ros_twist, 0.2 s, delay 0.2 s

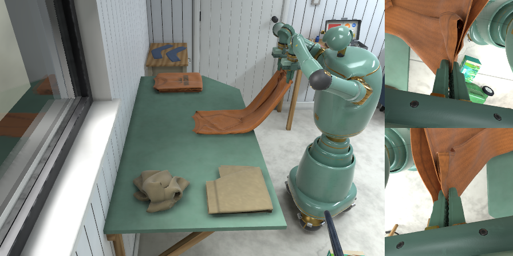R 401 -95 304, 1 0 -100, 100 2 1, 3. L 399 82 306, 1 0 -100, -100 0 -1, 4. Base. Camera 968 1640 1039, -3 -83 -55, -100 3 0

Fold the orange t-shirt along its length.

right_twist: {linear: {x: 0.000, y: 0.000, z: 0.000}, angular: {x: 0.00, y: 0.00, z: 0.00}}
right_gripper: {position: 0.000}
left_twist: {linear: {x: 0.000, y: 0.000, z: 0.000}, angular: {x: 0.00, y: 0.00, z: 0.00}}
left_gripper: {position: 0.000}
cmd_vel: {linear: {x: -0.059, y: 0.000}, angular: {z: 0.00}}
